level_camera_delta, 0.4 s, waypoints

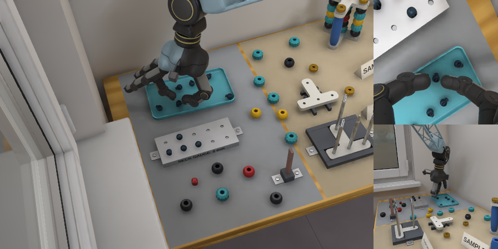R -90 900 794, -19 97 -15, -93 -13 34, 15, tips 0 -20 158, 30 125 157, 0 18 160, -30 124 157. Base. Camera 1715, -6 78 62, 100 8 0

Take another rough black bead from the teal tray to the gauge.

R500503509495478502501t500500500i500500500m500500500r500499500 B500500500
